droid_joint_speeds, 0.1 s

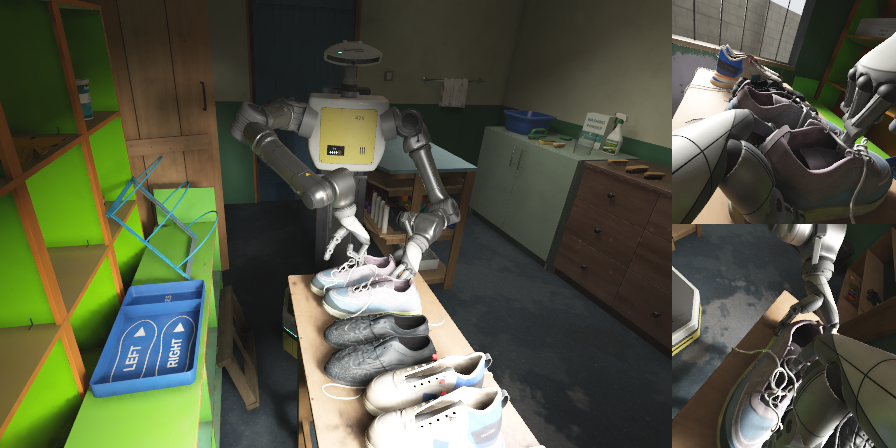R joints 92 35 -103 68 -60 54 123, 657 -36 302, 10 -35 -93, -8 93 -36, 58, tips 10 0 134, 16 102 135, 7 47 80, -11 43 71. L joints 19 28 -29 108 35 -47 64, 648 81 237, 7 -78 -63, -100 -7 -3, 66, tips 11 -6 134, 27 -87 136, 8 -88 135, -11 -91 131. Torso joints 685. Base. Camera 1611 -123 869, -90 6 -43, 4 100 5

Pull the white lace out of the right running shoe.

[0.36, -0.36, -0.33, -0.16, -0.22, 0.32, 0.45, 0.44, 0.000, 0.000, 0.000, 0.000, 0.000, 0.000, 0.000, 0.000, 0.000, 0.000, 0.000, 0.000, 0.00, 0.00, 0.00, 0.00, 0.00, 0.00, 0.00, 0.51, 0.000, 0.000, 0.000, 0.000, 0.000, 0.000, 0.000, 0.000, 0.000, 0.000, 0.000, 0.000, 0.000, 0.000, 0.000, 0.00]
